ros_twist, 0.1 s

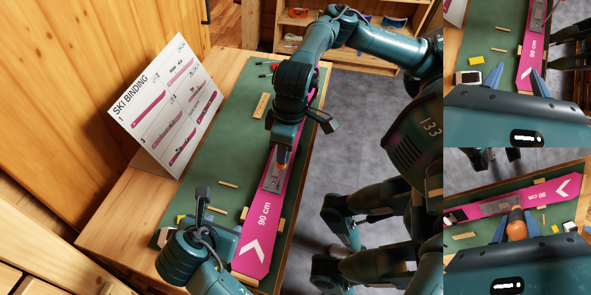R 381 118 222, -2 0 -100, 1 100 0, 33. L 462 316 168, -2 -62 -79, -100 4 0, 56. Base. Camera 338 536 745, 28 -57 -77, -93 -36 -7

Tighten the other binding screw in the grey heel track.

right_twist: {linear: {x: 0.001, y: 0.002, z: -0.023}, angular: {x: 0.00, y: 0.00, z: 0.00}}
right_gripper: {position: 0.000}
left_twist: {linear: {x: 0.000, y: 0.000, z: 0.000}, angular: {x: 0.00, y: 0.00, z: 0.00}}
left_gripper: {position: 0.056}
cmd_vel: {linear: {x: 0.000, y: 0.000}, angular: {z: 0.00}}
